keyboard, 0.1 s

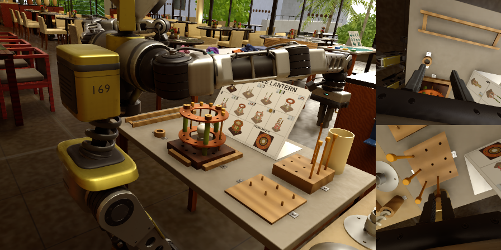R 484 342 915, 0 100 0, -48 0 87, 12. L -101 295 1238, 1 100 0, 79 -1 62, 51. Base. Camera 1297, 3 38 92, 100 -7 0

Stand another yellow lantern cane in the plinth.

R> a4 r15 w1 x12
